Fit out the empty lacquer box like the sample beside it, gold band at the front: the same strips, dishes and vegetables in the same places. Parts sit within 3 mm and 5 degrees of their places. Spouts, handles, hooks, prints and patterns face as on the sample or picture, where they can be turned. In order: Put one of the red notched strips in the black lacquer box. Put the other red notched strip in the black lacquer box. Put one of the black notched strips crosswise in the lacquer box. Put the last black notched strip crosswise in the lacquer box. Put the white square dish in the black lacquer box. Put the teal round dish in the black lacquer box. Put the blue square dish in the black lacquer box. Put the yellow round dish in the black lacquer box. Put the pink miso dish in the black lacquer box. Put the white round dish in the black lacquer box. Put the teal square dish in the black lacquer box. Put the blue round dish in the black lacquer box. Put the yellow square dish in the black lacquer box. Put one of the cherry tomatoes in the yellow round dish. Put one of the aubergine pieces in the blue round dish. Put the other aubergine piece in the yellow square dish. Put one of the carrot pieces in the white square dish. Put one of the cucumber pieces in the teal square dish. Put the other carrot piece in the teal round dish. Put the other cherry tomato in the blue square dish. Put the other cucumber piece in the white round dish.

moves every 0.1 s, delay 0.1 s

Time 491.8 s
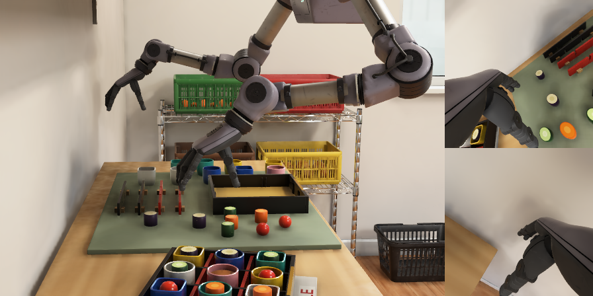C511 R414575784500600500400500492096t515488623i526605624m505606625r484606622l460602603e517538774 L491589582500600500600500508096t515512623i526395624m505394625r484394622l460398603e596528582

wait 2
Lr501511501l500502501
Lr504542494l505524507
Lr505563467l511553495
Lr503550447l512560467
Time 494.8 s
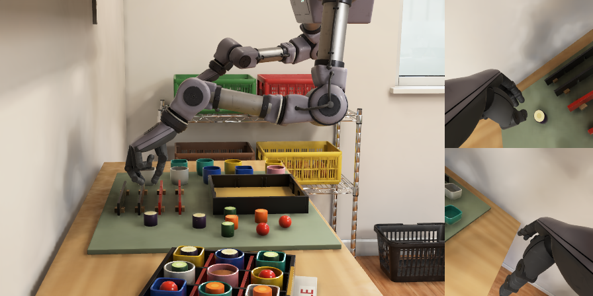C511 R478575778500600500400500492096t515488623i526605624m505606625r484606622l460602603e579521808 L456591599500600500600500508017t515469624i522437625m505437625r489460566l473462559e558551617

R500500500 B495486500
B490472500
B484459500
B481449499
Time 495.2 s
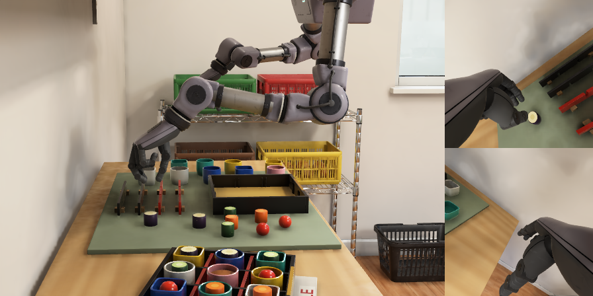C511 R481575788500600500400500492096t515488623i526605624m505606625r484606622l460602603e582521818 L458591609500600500600500508019t515470624i522436625m505436625r489460566l473462560e561551627

B479443499
B478440500
L500501502 B479443500
B481449500
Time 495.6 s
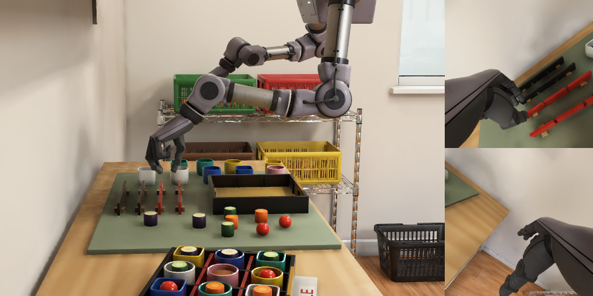C511 R488575813500600500400500492096t515488623i526605624m505606625r484606622l460602603e589521843 L465591634500600500600500508019t515470624i522436625m505436625r489460566l473462560e568551652

B484457500
B488469500
B494483499
hold
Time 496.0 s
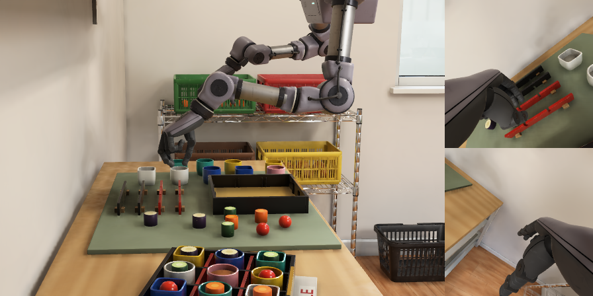C511 R492575828500600500400500492096t515488623i526605624m505606625r484606622l460602603e593520857 L470592649500600500600500508019t515470624i522436625m505436625r489460566l473462560e572551667

hold
hold
hold
hold
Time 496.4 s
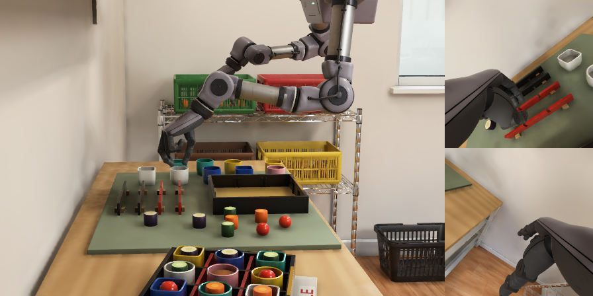C511 R492575827500600500400500492096t515488623i526605624m505606625r484606622l460602603e593521857 L469591648500600500600500508019t515470624i522436625m505436625r489460566l473462560e572551666

hold
L500508500
L500517499
L501526499
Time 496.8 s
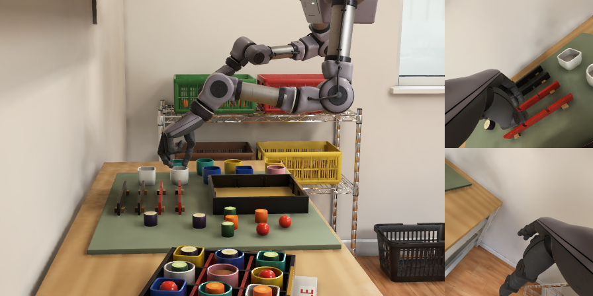C511 R492575827500600500400500492096t515488623i526605624m505606625r484606622l460602603e593521857 L469595648500600500600500508019t515470624i522436625m505436625r489460566l473462560e572551667

L501530499
L501527499
L500519499
L499510499
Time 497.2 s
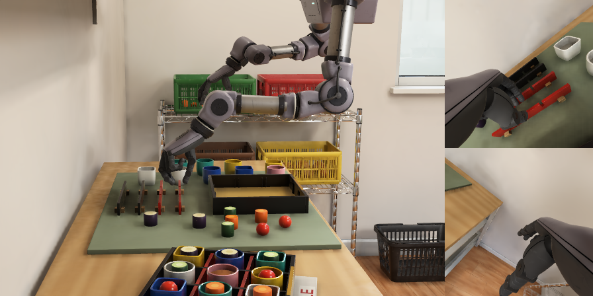C511 R492575827500600500400500492096t515488623i526605624m505606625r484606622l460602603e593521857 L469605648500600500600500508019t515470624i522436625m505436625r489460566l473462560e572551668

hold
hold
hold
L501506500
L501512500
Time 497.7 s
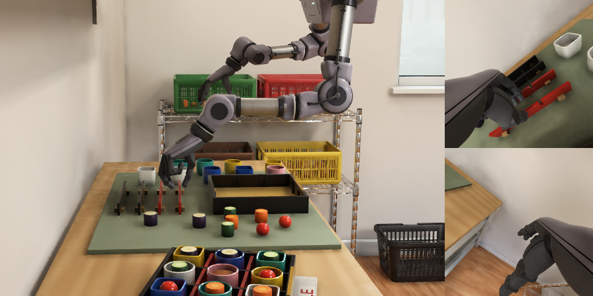C511 R492575827500600500400500492096t515488623i526605624m505606625r484606622l460602603e593521857 L469606648500600500600500508019t515470624i522436625m505436625r489460566l473462560e571551668

L500515501
L500513500
L500508500
hold
